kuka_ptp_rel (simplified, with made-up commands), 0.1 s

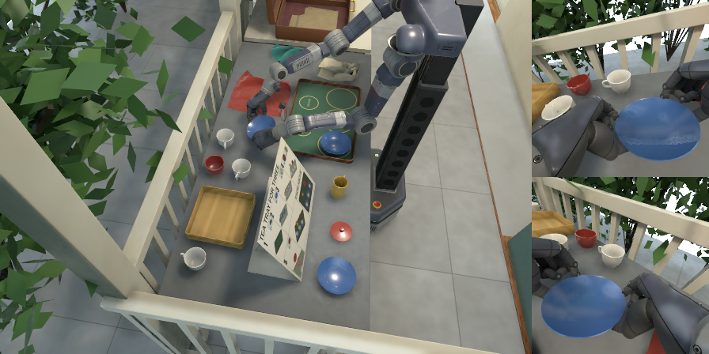R joints -25 54 -26 26 36 -36 16, 604 201 38, -15 40 -91, 94 34 0, 19, tips 14 24 124, 15 73 125, 7 43 72, -10 40 64, -21 39 58. L joints 21 19 4 79 25 -61 -1, 564 310 37, 15 -40 -91, -94 -35 0, 16, tips 14 -26 124, 15 -71 125, 6 -43 72, -10 -41 64, -22 -39 58. Torso joints 632. Base. Camera 371 1348 1270, 10 -56 -82, -99 -17 0

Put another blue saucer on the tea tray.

R: PTP_REL {A1 0.03, A2 -0.03, A3 -0.05, A4 0.28, A5 -0.17, A6 -0.19, A7 0.26}
R: GRIP(17.2)
L: PTP_REL {A1 -1.01, A2 0.08, A3 1.41, A4 0.12, A5 -0.26, A6 -0.29, A7 -0.32}
L: GRIP(15.2)
